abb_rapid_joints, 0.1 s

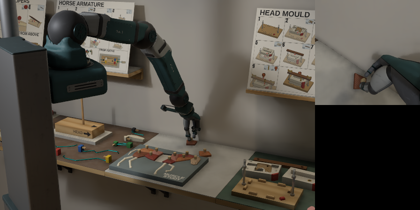R joints -19 95 54 -5 0, 682 231 34, -1 0 -100, 95 33 -1, 10, tips 15 29 124, 15 65 125, 6 44 74. Torso joints 968. Camera -473 -1338 820, 50 80 -31, 84 -54 -2
MoveAbsJ [-19.1,94.7,54.1,-5.5,0.1], vmax, fine, tool0;
g_MoveTo 10.1;
Set_thumb [14.8,29.3,124.2];
Set_index [15.4,64.9,125.4];
Set_middle [5.8,43.9,74.4];
Set_torso [968.1];

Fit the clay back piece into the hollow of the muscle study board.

MoveAbsJ [-19.1,95.2,53.7,-5.7,0.1], vmax, fine, tool0;
g_MoveTo 10.2;
Set_thumb [15.0,29.8,124.2];
Set_index [14.8,64.1,125.4];
Set_middle [6.2,43.5,74.1];
